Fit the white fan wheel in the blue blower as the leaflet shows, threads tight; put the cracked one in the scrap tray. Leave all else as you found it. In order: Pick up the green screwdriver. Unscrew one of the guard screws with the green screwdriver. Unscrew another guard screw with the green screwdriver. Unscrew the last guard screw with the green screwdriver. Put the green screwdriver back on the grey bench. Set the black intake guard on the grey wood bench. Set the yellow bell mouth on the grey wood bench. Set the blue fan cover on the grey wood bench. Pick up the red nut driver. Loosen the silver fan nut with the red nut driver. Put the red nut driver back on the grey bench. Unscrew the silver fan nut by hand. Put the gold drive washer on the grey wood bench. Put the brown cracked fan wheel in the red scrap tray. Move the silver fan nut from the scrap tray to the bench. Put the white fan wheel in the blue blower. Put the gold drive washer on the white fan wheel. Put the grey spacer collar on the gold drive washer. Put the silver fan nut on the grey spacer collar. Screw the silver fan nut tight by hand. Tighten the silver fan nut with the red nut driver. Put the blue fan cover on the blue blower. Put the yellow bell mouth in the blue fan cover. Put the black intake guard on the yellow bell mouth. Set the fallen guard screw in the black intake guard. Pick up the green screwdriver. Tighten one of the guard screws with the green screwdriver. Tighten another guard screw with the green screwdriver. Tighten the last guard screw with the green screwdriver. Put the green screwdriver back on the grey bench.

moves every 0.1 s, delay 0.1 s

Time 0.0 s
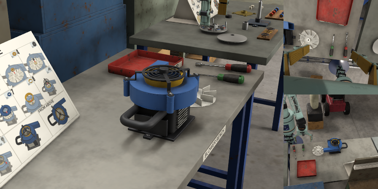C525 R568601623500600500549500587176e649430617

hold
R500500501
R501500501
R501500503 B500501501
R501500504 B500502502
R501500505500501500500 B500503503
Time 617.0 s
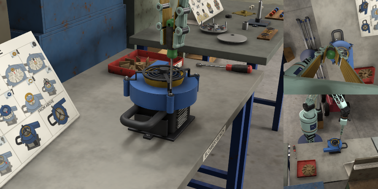C525 R519583505500600500438500579030e616432515

R500500500501543500500
R500500500500543500500
R501500501500543500500
R501500500500544500500
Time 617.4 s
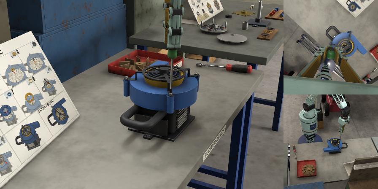C525 R519583505500600500495500600030e616432515

R500500500501541500500
R500500500501526500500
R500500500500511500500
hold
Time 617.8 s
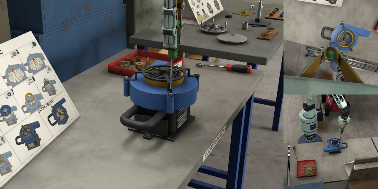C525 R519583505500600501538499593030e616432515

hold
R500500500500503500500
hold
hold
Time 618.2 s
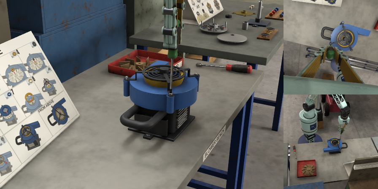C525 R519583505500600500539500592030e616432515

R500496500
R500493500
R500489500
R499484501500500500500
R496477503500491500500
R493473507500480500500
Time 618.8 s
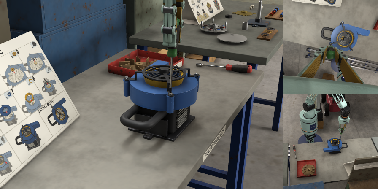C525 R519580505500600500538500592030e617431515

R490487509500469500500
R488493511500463499500
R487496512500461500500
R487499513500461500500
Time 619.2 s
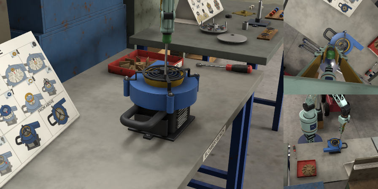C525 R515573509500600500493500600030e618431517

R487501512500461500500
R487500511501461501500
R487500512501461501500
R488500512500461501500
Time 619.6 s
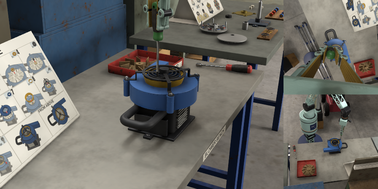C525 R510573514501600500440501580030e614433519

R487501512500460500500
R487500512500460500500
R487499512501461501500
R488499512500461501500
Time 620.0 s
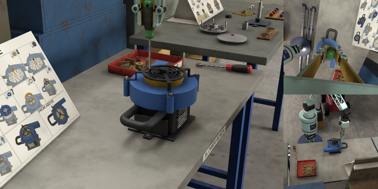C525 R504573520501600500406501534030e609435521

R487499512500461501500
R487501512500461501500
R487500511500461501500
R488499512500461501500
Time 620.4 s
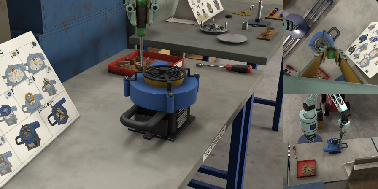C525 R499573525501600499402501478030e606437523

R488500512501461500500
R487500512501461500500
R486500511500460501500
R487500512500460501500
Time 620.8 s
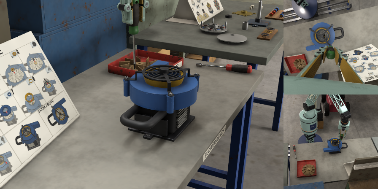C525 R494573530501600500430501429030e601440525

R488503512500463501500
R491512508500474501500
R495518505500485500500
R499514501
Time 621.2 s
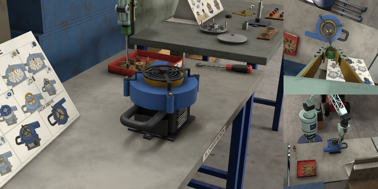C525 R490576534501600499469500405030e597443528

R500505500501498501500
hold
R500499500
hold
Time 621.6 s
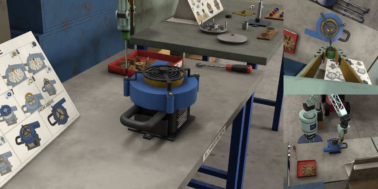C525 R489579534500600500472500404030e596444528

hold
hold
R500500500500499500500
hold
hold
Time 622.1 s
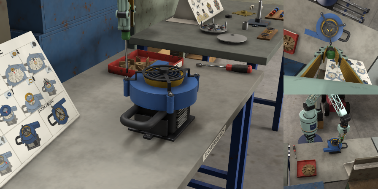C525 R490579534500600500473500404030e596444528

R500502500
R500505500
R500507500
R500506500
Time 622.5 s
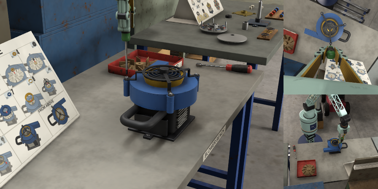C525 R489580534500600500473500404030e596444528

R500505500
R500504500500503500500
R500503500500517500500
R500503500500533500500
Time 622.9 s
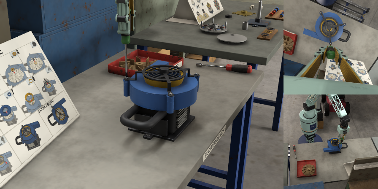C525 R489582534500600500469500405030e595444528

R500503500500541500500
R500503500500543500500
R500502500500543499500
R500502500500543499500
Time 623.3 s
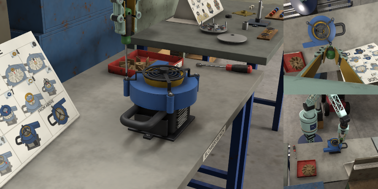C525 R489582534499600500422499438030e595444528

R500502500500543499500
R501502500500543500500
R501502500500543500500
R500502500500543499500
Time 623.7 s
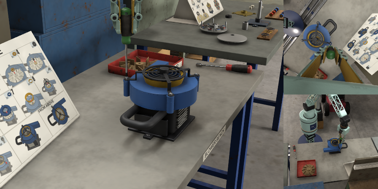C525 R489582534499600500400499495030e595444528

R500502500500543499500
R500502500500543499500
R501502499500543500500
R500502499500543500500
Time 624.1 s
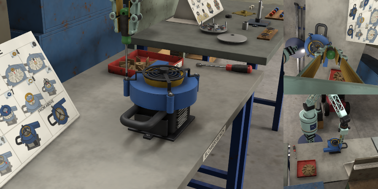C525 R489582534500600500416499554030e595445528

R500502500500543499500
R500502500499543500500
R501502501499543500500
R500502500499543500500
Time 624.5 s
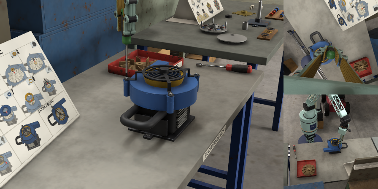C525 R489582534500600501463499593030e595445527

R500502500500542500500
R500502499500543500500
R500502500500543500500
R500502500499543500500
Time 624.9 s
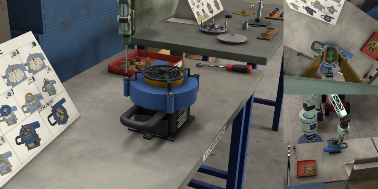C525 R490582534500600501524499597030e595445528

R500502500499543500500
R500502500500543501500
R500502500500543500500
R500502500500543500500
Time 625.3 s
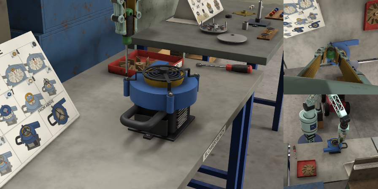C525 R490582534500600500576500565030e595445528

R500502500500543500500
R500502500500543500500
R500502500500543500500
R500502500500543500500
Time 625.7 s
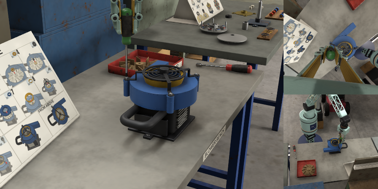C525 R490582534500600500600500509030e595445528

R500502500500543500500
R500502500500543500500
R500502500500543500500
R500502500501543500500
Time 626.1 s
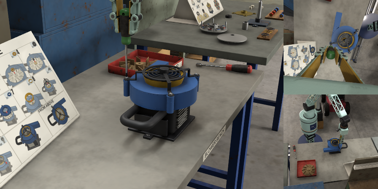C525 R490582534500600500586500449030e595445528

R499502500500543500500
R500502500500543500500
R500502500500543500500
R500502500500536500500
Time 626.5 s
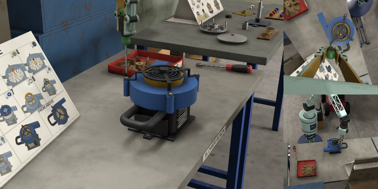C525 R490582534500600500540500408030e595445528

R500502500501521500500
hold
hold
hold
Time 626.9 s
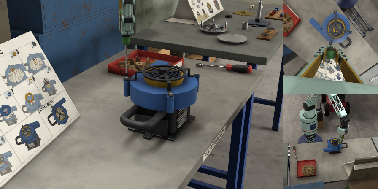C525 R490582534500600500515500401030e595444528

R500497500
R500493500500497500500
R500493500500483500500
R500497500500467500500
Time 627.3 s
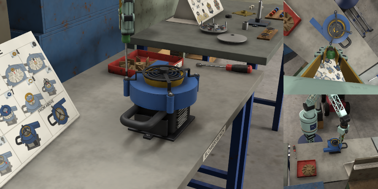C525 R490580534500600500519500402030e596444528

R500500500500459500500
R500500500500458500500
R500499500500459500500
R500500500500459500500
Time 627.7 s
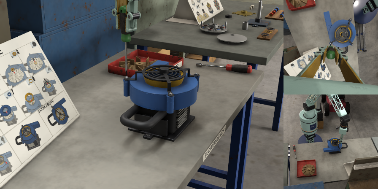C525 R490580534500600500570500428030e596444528

R500500500500458500500
R500500500500458500500
R500500500500458500500
R500500500500458500500
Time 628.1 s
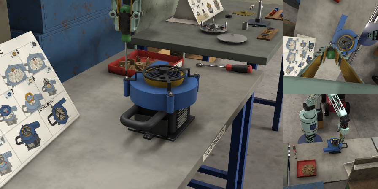C525 R490580534500600500598500481030e596444528

R500500500500458500500
R500500500500458500500
R500499500501458500500
R500500500501458500500
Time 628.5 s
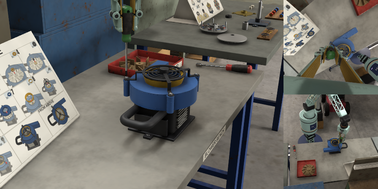C525 R490580534500600500591500541030e596444528

R500500500500458500500
R500500501500458500500
R500499501500459500500
R500499500500458500500
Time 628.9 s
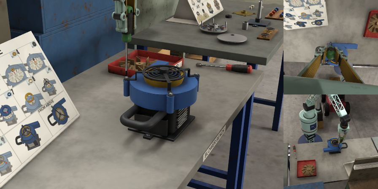C525 R489580534500600500550500586030e596444528

R500500500500458500500
R500500500500458500500
R500500500500458500500
R500500500500458500500
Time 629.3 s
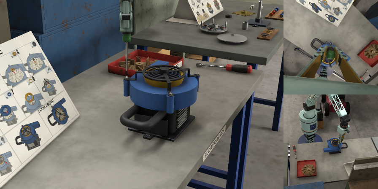C525 R489580534500600500492500600030e596444528

R500500500500458500500
R500500500500458500500
R500499500500458500500
R500500500500458500500
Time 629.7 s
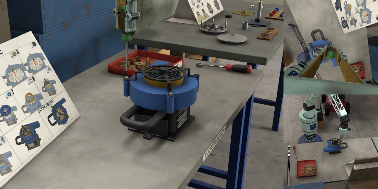C525 R489580534500600500436500577030e596444528

R500500500500458500500
R500500500500458500500
R500500500500458500500
R500503499500458500500
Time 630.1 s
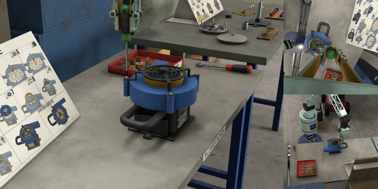C525 R489580534500600500403500525030e595444528

R500507499500458500500
R500508500500466500500
R500506500500495500500
R500506500500526500500
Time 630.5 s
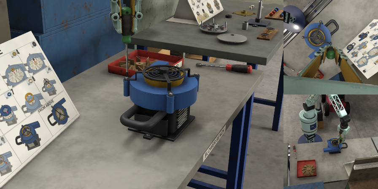C525 R489581534500600500403500474030e595445528

R500506500500541500500
R500506501500543500500
R500506501500543500500
R500506500500544500500
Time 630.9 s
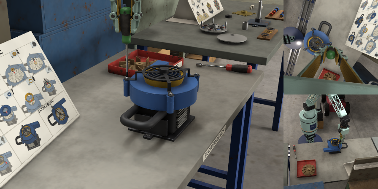C525 R489581534500600499404500529030e595444528

R500506500501544500500
R500506500501543500500
R500506501500543499500
R500506501500543500500
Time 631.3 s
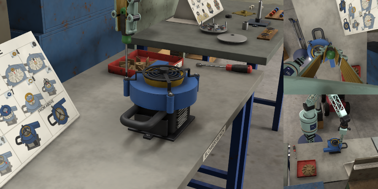C525 R489581534500600500438500579030e595444528

R500506500500544500500
R501506500501544500500
R500506500501543499500
R500506500500543499500
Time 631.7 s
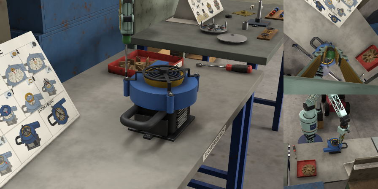C525 R489581534499600500495500600030e595444528

R500506501500543499500
R501506500500544500500
R501507500500543500500
R501507500500543499500
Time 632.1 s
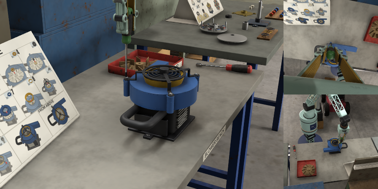C525 R489581534499600500554500584030e595444528

R500507500500543499500
R500507500500544499500
R501507500500544500500
R500507501499543500500
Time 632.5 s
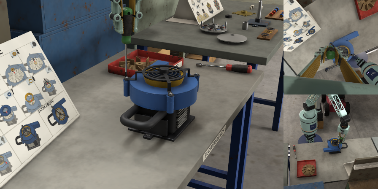C525 R489581534500600501593500538030e595444527

R501507501499543500500
R500507500499544499500
R500507500500544499500
R501507499500543500500
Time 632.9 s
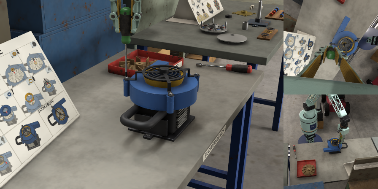C525 R489581534500600500597500477030e595444528

R500507500500543500500
R500507500499543500500
R500507500499543499500
R500507500499543500500
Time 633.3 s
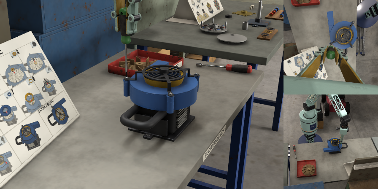C525 R489581534500600501567500426030e595444527

R501507500500544500500
R500507500500539500500
R500507500499523500500
hold
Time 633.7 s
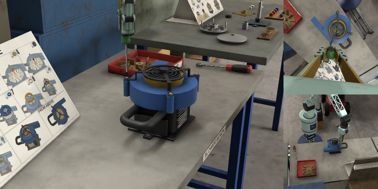C525 R489581534500600501517501401030e595444527

R500507501499502500500
hold
R500507500
R500505500
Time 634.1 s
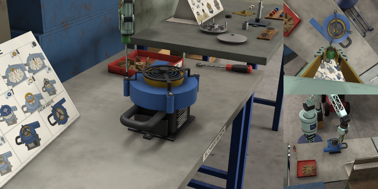C525 R489581534500600500515500401030e595444528

R500500500
R500496500499496500500
R501495500499480501500
R500497500500465501500
R500500500500459500500
